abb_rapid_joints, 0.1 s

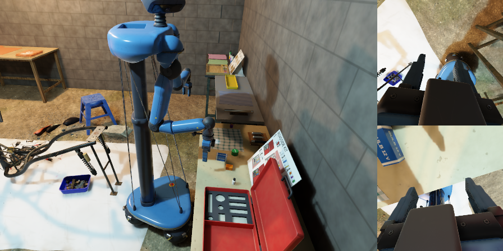R joints 18 -21 127 0 -106 2, 298 -283 96, 0 0 -100, -34 -94 0, 94. L joints 71 23 76 1 -99 -27, 253 687 85, 1 0 -100, 68 -73 0, 56. Torso joints 801. Base. Camera 68 -1402 980, 9 85 -51, 100 -9 2
T_ROB_R: MoveAbsJ [18.0,-20.6,127.5,0.1,-106.3,2.0], vmax, fine, tool0;
T_ROB_R: g_MoveTo 94.0;
T_ROB_L: MoveAbsJ [70.6,23.4,75.7,0.6,-98.7,-27.4], vmax, fine, tool0;
T_ROB_L: g_MoveTo 56.0;
Set_torso [801.0];
Set_base [0.0,0.0,0.0];

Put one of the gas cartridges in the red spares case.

T_ROB_R: MoveAbsJ [18.2,-20.6,127.5,0.2,-106.3,1.7], vmax, fine, tool0;
T_ROB_L: MoveAbsJ [70.6,23.3,76.0,0.6,-98.8,-27.4], vmax, fine, tool0;
Set_base [11.0,-15.0,-4.6];
